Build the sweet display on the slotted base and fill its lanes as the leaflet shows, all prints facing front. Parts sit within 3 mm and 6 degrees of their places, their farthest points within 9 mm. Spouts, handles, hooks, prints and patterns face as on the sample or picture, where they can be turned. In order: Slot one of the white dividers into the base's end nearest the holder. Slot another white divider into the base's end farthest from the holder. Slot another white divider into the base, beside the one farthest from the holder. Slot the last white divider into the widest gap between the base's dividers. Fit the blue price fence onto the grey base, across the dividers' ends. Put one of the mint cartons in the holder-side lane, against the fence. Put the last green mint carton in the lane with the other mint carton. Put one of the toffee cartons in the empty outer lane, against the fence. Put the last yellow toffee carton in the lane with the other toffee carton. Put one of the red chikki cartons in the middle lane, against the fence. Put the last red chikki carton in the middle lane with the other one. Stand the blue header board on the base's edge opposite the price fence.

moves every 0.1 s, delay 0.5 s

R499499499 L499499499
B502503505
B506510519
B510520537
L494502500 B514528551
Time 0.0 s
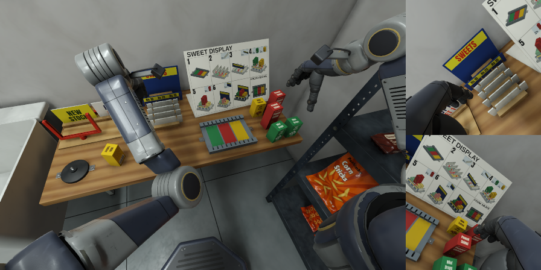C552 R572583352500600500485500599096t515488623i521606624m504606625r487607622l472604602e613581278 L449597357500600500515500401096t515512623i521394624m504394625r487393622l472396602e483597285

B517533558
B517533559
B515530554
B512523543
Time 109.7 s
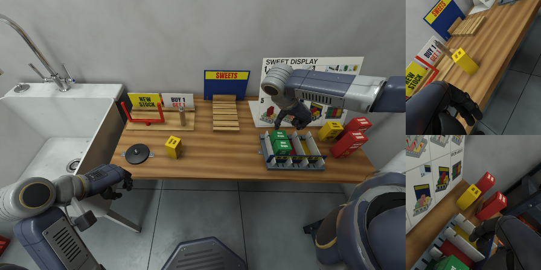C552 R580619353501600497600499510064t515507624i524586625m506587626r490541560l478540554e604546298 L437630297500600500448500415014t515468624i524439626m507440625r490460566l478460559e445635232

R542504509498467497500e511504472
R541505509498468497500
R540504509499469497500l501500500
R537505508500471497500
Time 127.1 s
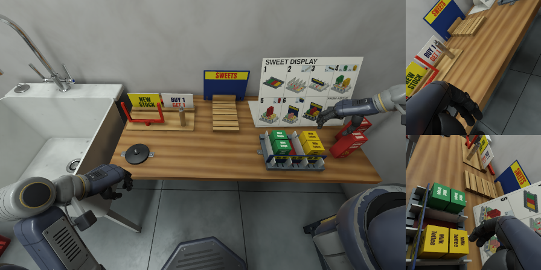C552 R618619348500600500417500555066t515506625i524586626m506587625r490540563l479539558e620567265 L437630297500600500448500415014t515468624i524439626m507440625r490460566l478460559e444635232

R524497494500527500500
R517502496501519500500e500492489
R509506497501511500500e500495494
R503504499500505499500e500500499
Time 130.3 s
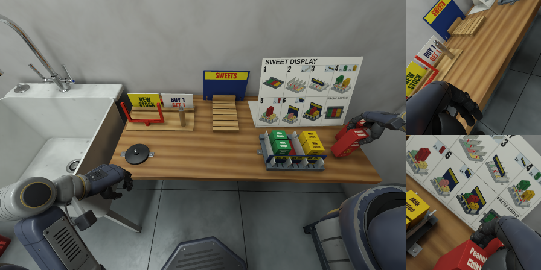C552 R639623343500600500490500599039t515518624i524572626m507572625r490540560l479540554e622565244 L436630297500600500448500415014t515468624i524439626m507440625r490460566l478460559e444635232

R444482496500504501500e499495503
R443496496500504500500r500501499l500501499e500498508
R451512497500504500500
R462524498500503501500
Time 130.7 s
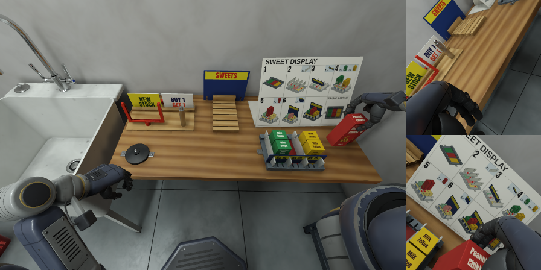C552 R620601343501600500494500600039t515518624i524572626m507572625r490541557l479541552e621550240 L436630297500600500448500415014t515468624i524439626m507440625r490460566l478460559e444635233

R479526498
R493521498
R499512498
hold
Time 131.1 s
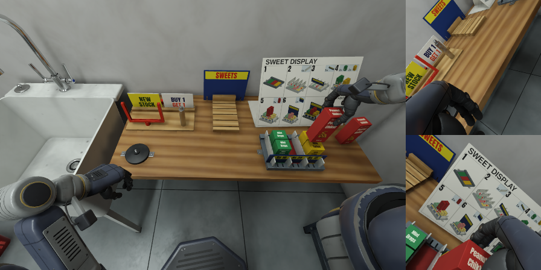C552 R599595342501600500500500600039t515518624i524572626m507572625r490542557l478542551e620543240 L437630297500600500448500415014t515468624i524439626m507440625r490460566l478460559e444635233

hold
hold
R500507499e500498501
R500516498501500499500e501504501
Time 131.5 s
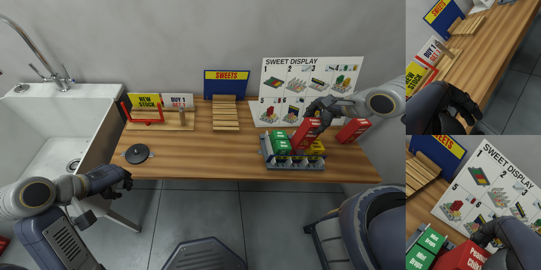C552 R589606342500600500502500600039t515518624i524572626m507572625r490542556l478542551e621546244 L437629297500600500448500415014t515468624i524439626m507440625r490460566l478460559e444635233

R499523497e502512501
R499528496
R499527496
R499523496
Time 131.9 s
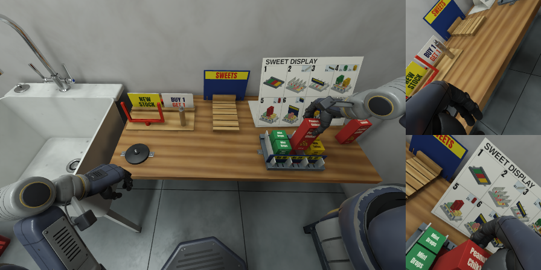C552 R589607342500600500502500600039t515518624i524572626m507572625r490542556l478542551e621546244 L437629297500600500448500415014t515468624i524439626m507440625r490460566l478460559e444635233

R499516497t500512498i500494499m499493498r500501500
R499509498
hold
R500500499
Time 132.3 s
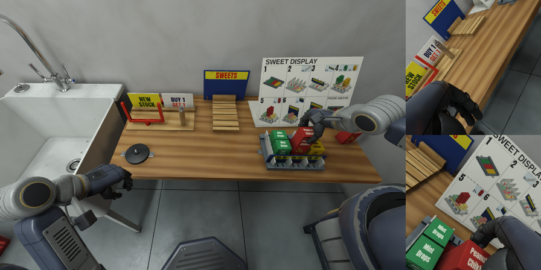C552 R589619341500600500502500600039t515518624i524572626m507572625r490542556l478542551e621551244 L437629297500600500448500415014t515468624i524439626m507440625r490460566l478460559e444635233

hold
hold
Rt500509499i500495499m500495499
R499499499t500503500i500498500m500498500
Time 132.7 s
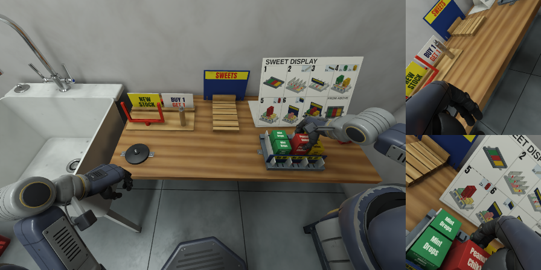C552 R589625340501600501502499600039t515518624i524572626m506571625r490543556l478542551e622556244 L437629297500600500448500415014t515468624i524439626m507440625r490460566l478460559e444635233

Rt500499500i500501500m500501500
R499497499t500498500i500502500m500502500
R499487499t500497500i500504500m500503500e499488501
R501476499500501500500t500496500i500504500m500504500
R511469502500507500500t500489500i500513500m500513500r500498503l501498502
R522468507500514500500t501489500i499515500m500515500r500497504l500499503
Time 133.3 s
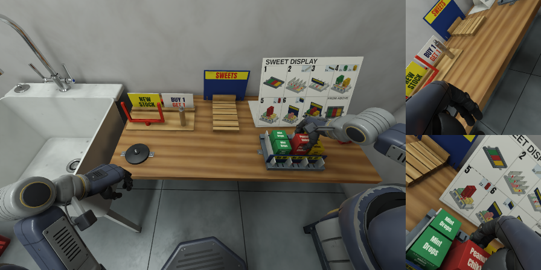C552 R589625340501600501502499600040t514517624i524572626m506572626r490543556l478542551e622557244 L437630297500600500448500415014t515468624i524439626m507440625r490460566l478460559e444635233

R537478512500523500500t501493500r500499505l500499504e498484506
R548491516500530500500r500499503l500499503e499490514
R553498518500533500500i500501500l501497504e500496519
R554500517500534500500r500500502l501498503e499499526
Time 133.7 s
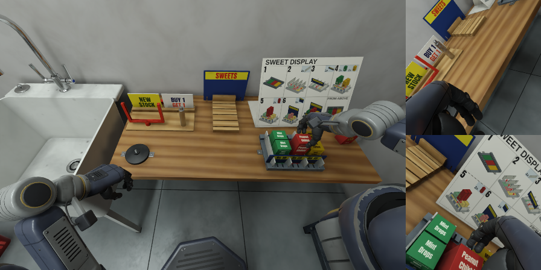C552 R590619340501600500505499600049t514513624i524576626m506576626r490543556l478542551e622553244 L437630297500600500448500415014t515468624i524439626m507440625r490460566l478460559e444635232

R554501517500534500500r500500502l501500504e499501527
R554500517500534499500r500500502l500500502e497502533
R554501517500534499500r500500502e495504538
R553501517501533499500r500500502l500500501e493506541
